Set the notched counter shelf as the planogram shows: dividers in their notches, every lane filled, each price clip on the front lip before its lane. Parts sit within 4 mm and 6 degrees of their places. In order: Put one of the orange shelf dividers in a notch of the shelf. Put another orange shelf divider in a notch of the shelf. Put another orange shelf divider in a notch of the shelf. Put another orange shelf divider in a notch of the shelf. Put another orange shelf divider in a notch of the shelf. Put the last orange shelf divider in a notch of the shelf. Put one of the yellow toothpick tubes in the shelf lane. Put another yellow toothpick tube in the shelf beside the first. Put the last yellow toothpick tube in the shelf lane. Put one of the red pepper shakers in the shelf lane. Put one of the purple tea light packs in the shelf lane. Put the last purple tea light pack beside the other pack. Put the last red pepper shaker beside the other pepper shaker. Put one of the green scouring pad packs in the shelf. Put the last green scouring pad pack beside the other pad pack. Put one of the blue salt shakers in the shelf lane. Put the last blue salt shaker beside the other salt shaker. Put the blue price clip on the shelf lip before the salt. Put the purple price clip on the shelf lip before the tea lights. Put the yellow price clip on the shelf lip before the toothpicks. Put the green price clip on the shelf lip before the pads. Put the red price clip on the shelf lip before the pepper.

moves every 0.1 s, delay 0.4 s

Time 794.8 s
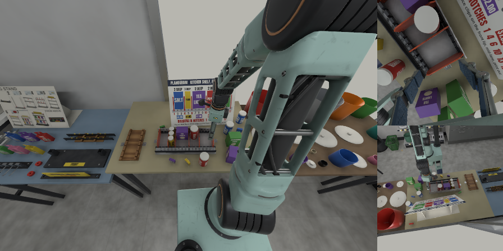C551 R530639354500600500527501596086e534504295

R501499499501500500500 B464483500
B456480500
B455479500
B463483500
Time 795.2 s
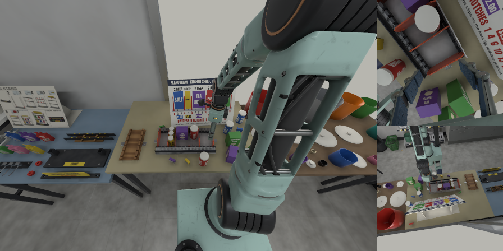C551 R530639354500600499527501596086e534504295

B475488500
hold
R499501501
hold
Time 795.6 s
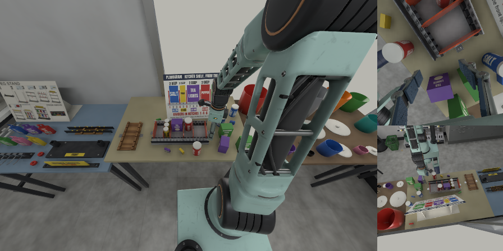C551 R530639354500600500527500596086e534504295

hold
hold
hold
R506500499
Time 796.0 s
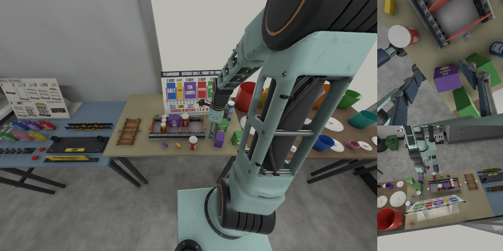C551 R530639354500600501527500596086e534504295

R514500497
R523500494
R529500493
R525500494
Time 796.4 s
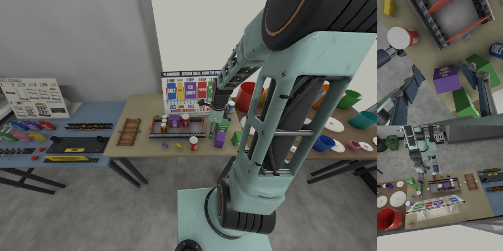C551 R530639354500600500527500596086e534504295

R517501496
R509501498
hold
hold
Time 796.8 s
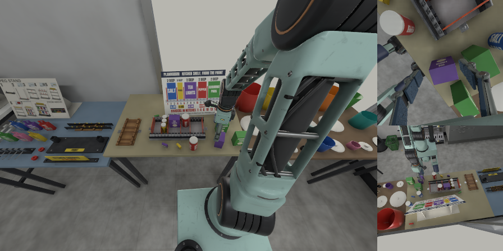C551 R540639352500600500527500596086e537503293

hold
hold
R500507501
R499514503500499500500
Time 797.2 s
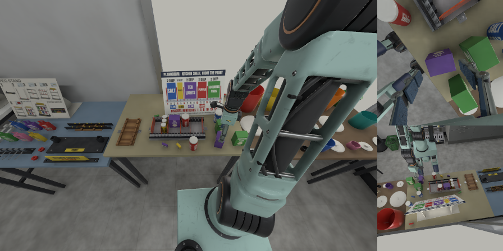C551 R544639351500600500527500596086e538503293

R499515503
R500511501500499500478
R500506499
hold
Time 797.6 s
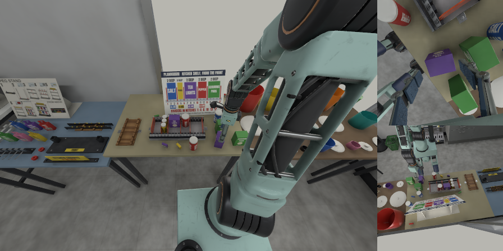C551 R544640352500600500527500596086e538503294

R500500500
R500498500
R500490500
R500481500500500500494
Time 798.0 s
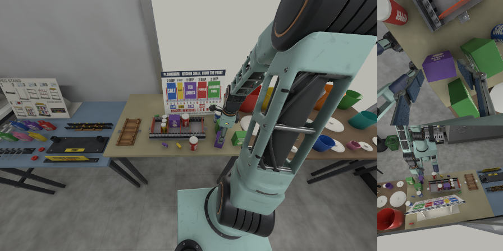C551 R544646352500600500525500597073e539505299

R500475500
R496473501500502500500
R476470508500513500500
R455469515500525500500
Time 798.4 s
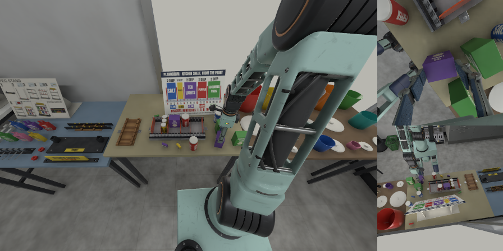C551 R543644352500600500525500597068e539505297

R447472517500528499500
R448477517500528500500
R449481517500528501500
R450484516500528501500
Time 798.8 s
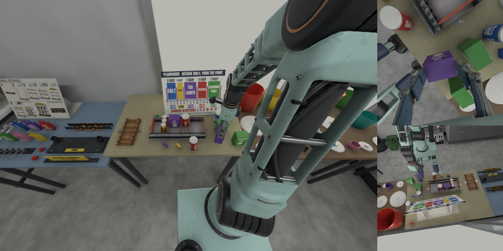C551 R539632353500600500534500594067e535501289

R448487516501529501500
R448490517501529501500
R448494517501529500500
R449499517501529500500
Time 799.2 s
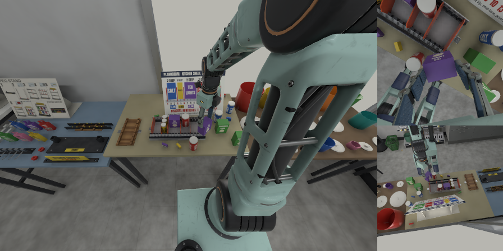C551 R516622360501600500569500572067e529501289

R452509515501527501500
R458517513501523501500
R473521509501515501500
R488519504501507501500
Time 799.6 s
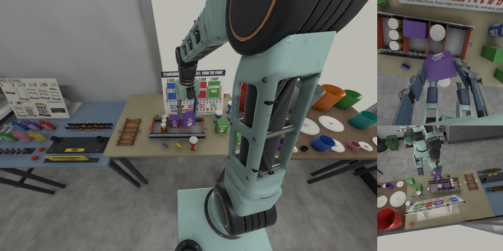C551 R491617368501600500595499531067e519506298

R498511501
hold
hold
hold
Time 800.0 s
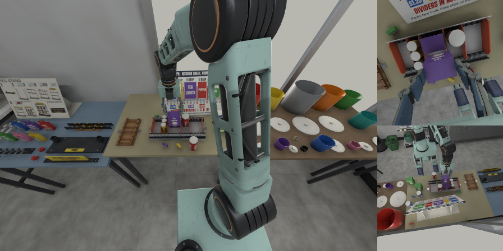C551 R476623372501600500600499503067e513510304

R499510501499500500500
R499521501
R499531501
R500533500500499500500
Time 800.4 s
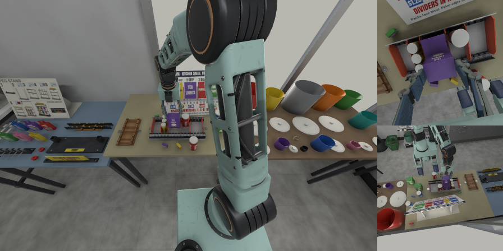C551 R475626372500600500600500502067e512511306

R500527500
R500517500
R500508500
R500502499500500500510
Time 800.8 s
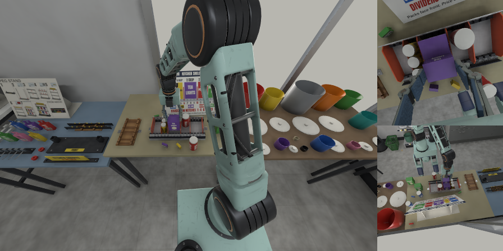C551 R475638372500600499600500502067e509515312

R499502500500500500503
hold
hold
hold
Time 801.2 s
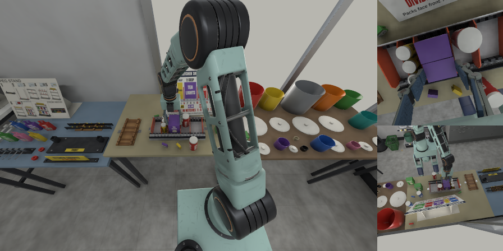C551 R475643373500600499600500502068e509517314

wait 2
R501490500
R501481499500500500493
R505476494500497500500
R511477489500492500500
